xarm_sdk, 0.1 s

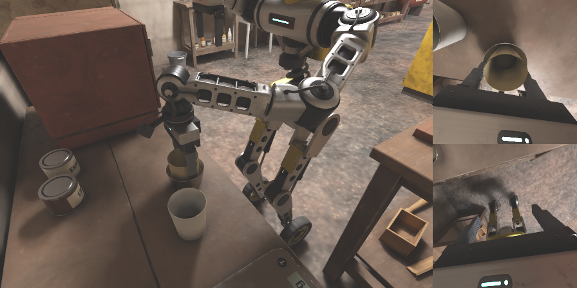R 333 -72 286, 0 0 -100, 0 -100 0, 110. L 555 188 76, 1 0 -100, 0 -100 0, 77. Camera 698 629 484, -37 -69 -62, -87 49 -3
right.set_servo_cartesian([333.3, -72.0, 286.4, 180.0, -0.1, 0.0])
right.set_gripper_position(850)
left.set_servo_cartesian([555.0, 187.6, 76.0, -179.9, -0.3, -0.3])
left.set_gripper_position(596)

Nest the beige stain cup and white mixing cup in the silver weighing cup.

right.set_servo_cartesian([333.8, -72.0, 286.1, 180.0, 0.0, 0.0])
left.set_servo_cartesian([555.1, 187.4, 74.2, -179.9, -0.4, 0.0])
left.set_gripper_position(567)
